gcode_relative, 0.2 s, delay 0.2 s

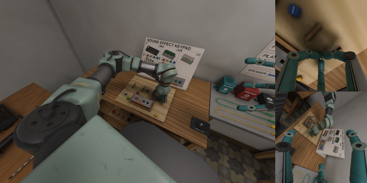R 479 -107 341, 6 87 -49, 90 16 39, 142, tips 0 -82 147, 71 41 147, -71 41 147. L 500 161 21, 1 0 -100, 100 -8 1, 13, tips 0 15 133, 13 -7 133, -13 -7 133. Base. Camera 88 46 570, 51 39 -76, 60 -80 0

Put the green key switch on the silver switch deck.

T2 G91 G1 X-8.7 Y7.3 Z6.9 A0.0 B0.0 C7.4 S0.0
